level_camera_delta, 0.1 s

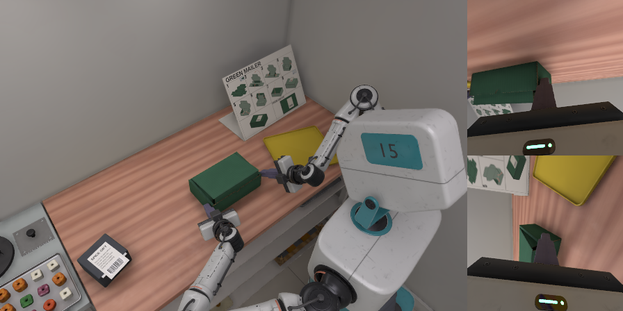R 115 1037 845, -54 63 55, 39 77 -50, 0. L -100 1048 691, -35 51 79, -90 6 -44, 0. Base. Camera 1108, 0 74 67, 100 0 0

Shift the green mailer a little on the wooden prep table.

R507500501501499502500 L495499495502501502500
